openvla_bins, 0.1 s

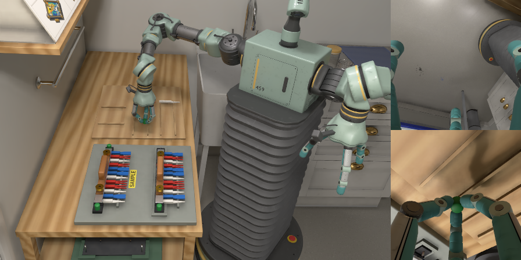R -219 -45 1708, -8 81 58, 91 -18 37, 12, tips 0 -12 146, 13 8 146, -13 8 146. L 346 91 984, -7 82 57, -81 -38 45, 142, tips 0 82 147, 71 -41 147, -71 -41 147. Base. Camera 1818, 7 -82 -57

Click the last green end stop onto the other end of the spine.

136 137 115 128 125 126 0 128 128 128 128 128 128 128 128 128 128 128 128 128 128 128 255 128 128 128 128 128 128 128 128 128 128 128 128
